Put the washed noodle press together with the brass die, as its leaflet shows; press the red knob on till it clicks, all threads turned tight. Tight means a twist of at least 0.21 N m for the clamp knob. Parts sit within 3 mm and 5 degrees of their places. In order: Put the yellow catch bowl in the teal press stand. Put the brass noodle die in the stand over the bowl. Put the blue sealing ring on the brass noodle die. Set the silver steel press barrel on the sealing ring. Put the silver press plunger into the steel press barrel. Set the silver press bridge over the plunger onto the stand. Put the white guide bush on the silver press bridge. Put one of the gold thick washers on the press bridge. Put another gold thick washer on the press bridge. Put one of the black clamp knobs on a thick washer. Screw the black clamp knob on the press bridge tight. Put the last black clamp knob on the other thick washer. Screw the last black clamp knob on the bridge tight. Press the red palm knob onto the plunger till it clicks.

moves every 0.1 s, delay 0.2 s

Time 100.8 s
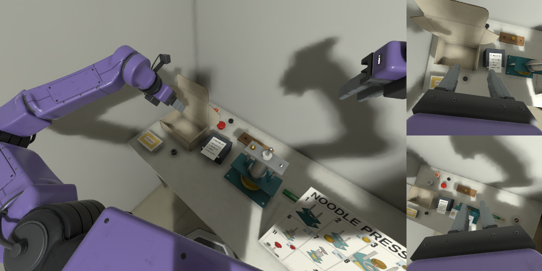C553 R585555318511586549598500478028e614525217 L476597357534586537574500432064e387567296

L556528500501506498500
L558529499501505498500
L558529499502505498500
L558529500502505498500
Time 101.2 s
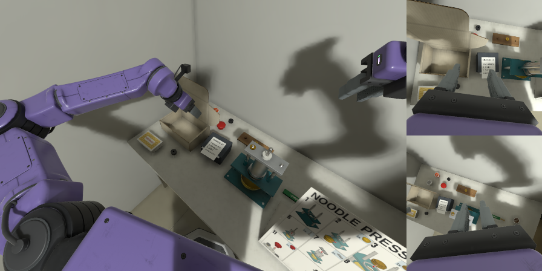C553 R585555318511587549598500478028e614525217 L493605358537586535569499428064e395565305

L557529500502506498500e544509527
L557531501501506498500e546513525
L556532501501506498496e547516522
L556533503501505498500
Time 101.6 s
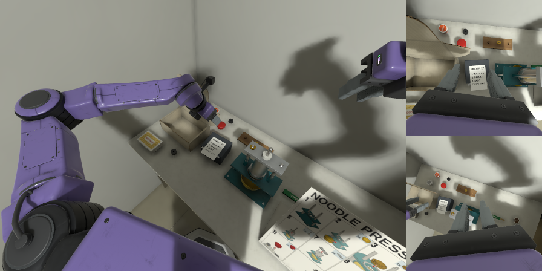C553 R585555318511586549598500478028e614525217 L513615358541585534565499424064e410566315

L555534503502505498495
L554535504502506498500
L552536505502506498494
L551537507501506498500
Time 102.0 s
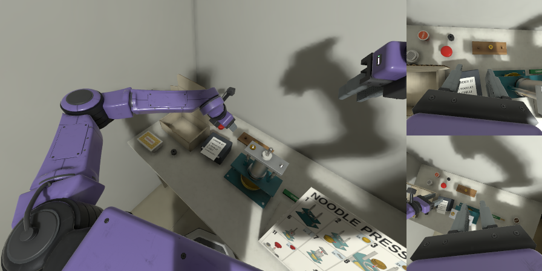C553 R585555318511587549598500478028e614525217 L532627359544584532560499420055e426571322

L550538507501505498494
L550539508502505498500
L550539508502505498495
L548539508502506498500
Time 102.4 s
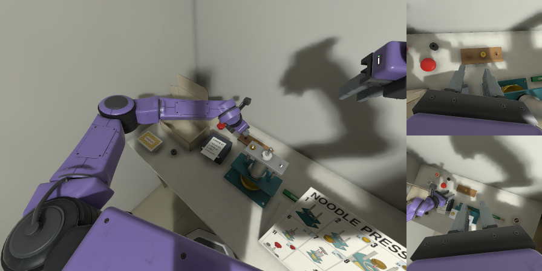C553 R585555318511586549598500478028e614525217 L550640361548583529554499416043e444579325

L543538507502505498500
L532533506
L520526505
L509516503
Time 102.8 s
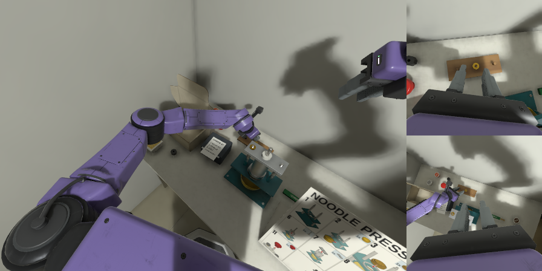C553 R585555318511587549598500478028e614525217 L567653363551582527548499412038e462588321

L503509502500500500500
hold
hold
hold
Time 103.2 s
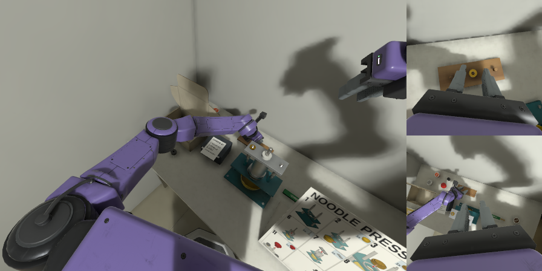C553 R585555318511587549598500478028e614525217 L572660365552581527547500412038e469593318

hold
L502507501
L504514501
L506519502
L505518502
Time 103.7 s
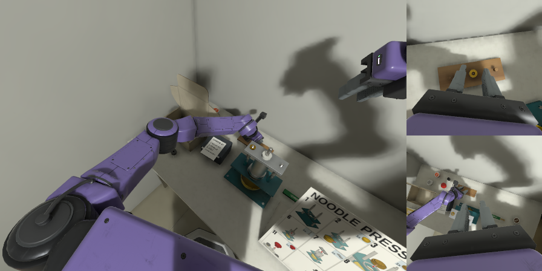C553 R585555318511587549598500478028e614525217 L572661365552581527547500412038e470593318

L503513502
L502507501
hold
hold
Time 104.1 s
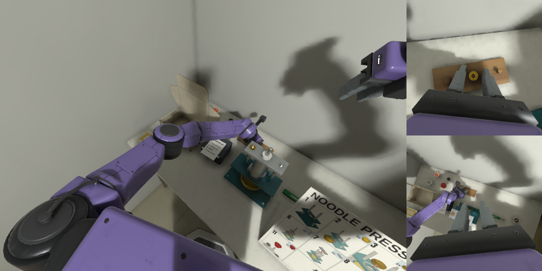C553 R585556318511587549598500478028e614525217 L574667366552581527547499412038e474597315

hold
L499500500500500500462
hold
hold
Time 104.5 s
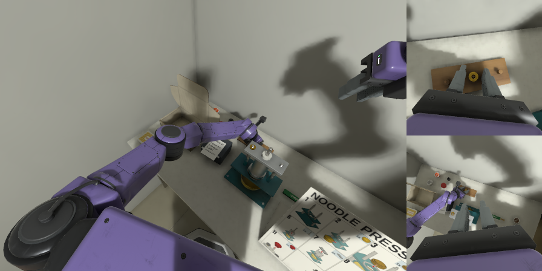C553 R585555318511587549598500478028e614525217 L574668366552581527547499412038e475597314

L500500500
hold
hold
L500490499
L498478499
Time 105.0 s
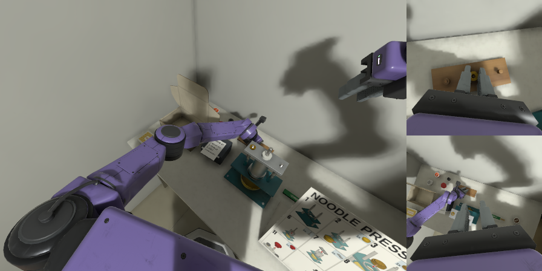C553 R585555318511587549598500478028e614525217 L574668366552581527547499412020e475597314

L495463496
L491453491
L487445486
L483440483
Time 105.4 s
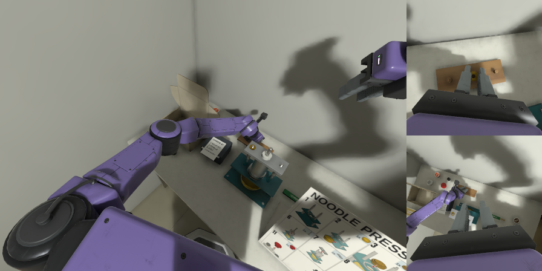C553 R585556318511587549598500478028e614525217 L573660365552581527547500412020e472594317

L481437481e467466514
L480437480
L481437478
L482438475
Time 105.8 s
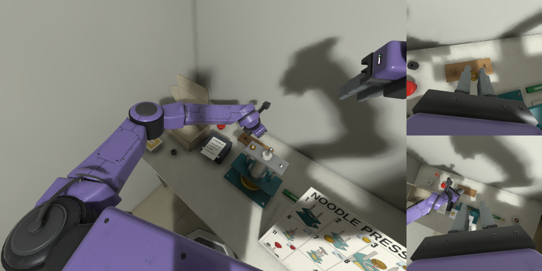C553 R585555318511587549598500478028e614525217 L568639359552581528547500412020e460581323

L484441469
L486443464
L489447458
L491452452
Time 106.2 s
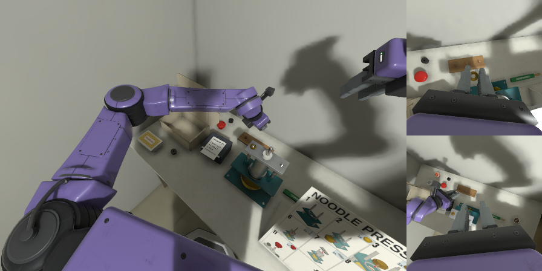C553 R585554318511587549598500478028e614525217 L562618350552581528547500412020e451569324

L495460446
L499466441
L503473437
L506480435
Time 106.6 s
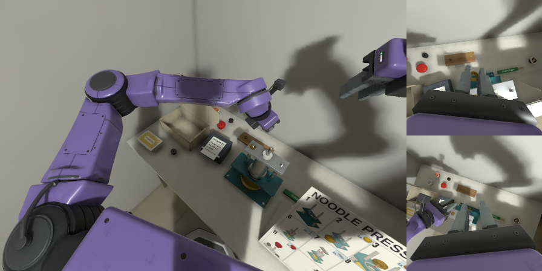C553 R585555318511587549598500478028e614525217 L559601334552581528547500412020e446559323

L512492438e526488495
L519506446
L523522465
L522531484
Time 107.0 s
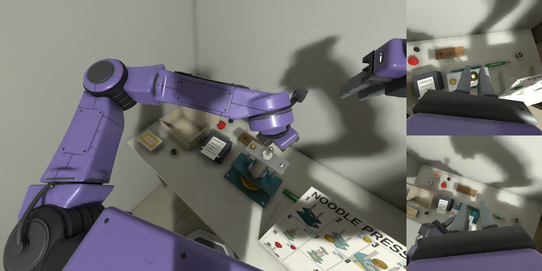C553 R585555318511586549598500478028e614525217 L561596312552581527547500412020e451552321

L516531497
L509525501
L503519501
L501516500
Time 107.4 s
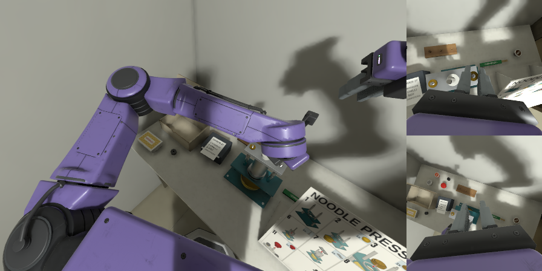C553 R585555318511587549598500478028e614525217 L568606306552581527547499412020e461555320

L500511500
L500506500
hold
hold
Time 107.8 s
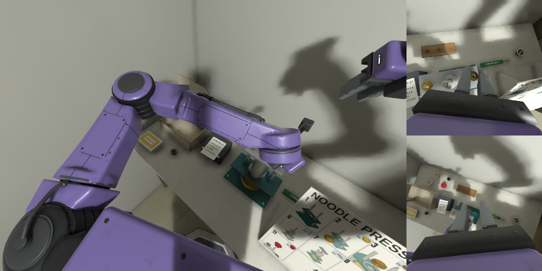C553 R585555318511586549598500478028e614525217 L569611306552581527547499412020e462558321

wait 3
L500501500
L500503499
L499506498
L499507498
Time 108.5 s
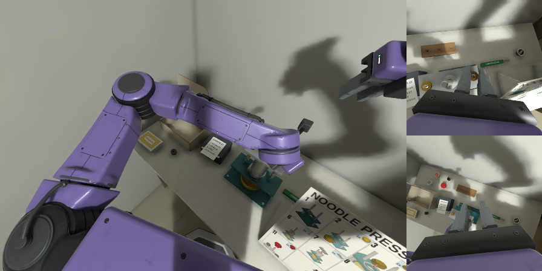C553 R585555318511587549598500478028e614525217 L569612306552581527547499412020e462559321

L499507499
L500506500
hold
hold
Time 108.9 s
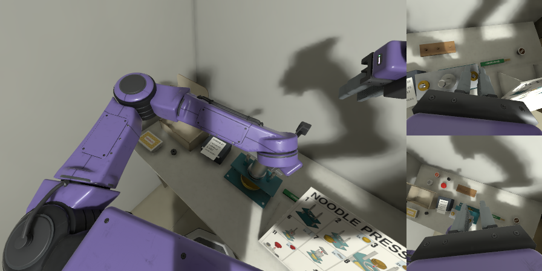C553 R585555318511587549598500478028e614525217 L569614306552581527547499412020e462559321

L500500500
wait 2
R500494500 L500500500501500500510
R500488500e500500503 L499499500501500500508
R500479500e500500506 L495493497
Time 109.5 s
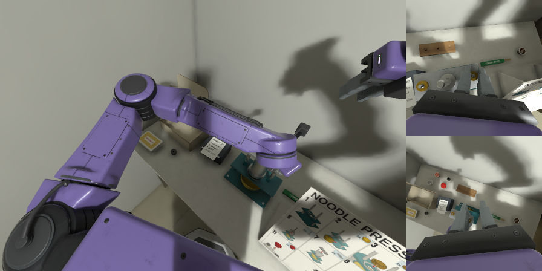C553 R585555318511587549598500478028e614525217 L569615306552581527547499412022e462560321

R500475500e500500508 L488486493
R500475500e498499507 L478480487498498501500
R499481500e498500506 L469480483496495503500
R499488500e500501505 L459489488493490506500
